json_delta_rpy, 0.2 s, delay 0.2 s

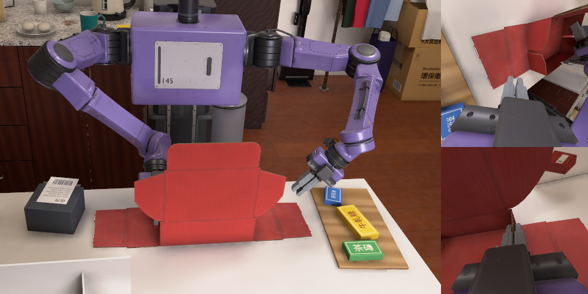R 515 -90 56, 84 5 -54, 4 -100 -2, 7. L 441 287 90, -7 -62 -78, -31 -73 61, 8. Base. Camera 1526 -122 873, -85 15 -51, 13 99 7

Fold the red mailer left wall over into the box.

{"right": {"position": {"x": -0.1, "y": 0.2, "z": 0.3}, "grip": 0.00}, "left": {"position": {"x": 8.1, "y": 19.1, "z": -16.2}, "rotation": {"roll": -2.4, "pitch": 3.4, "yaw": 6.2}, "grip": 0.00}}
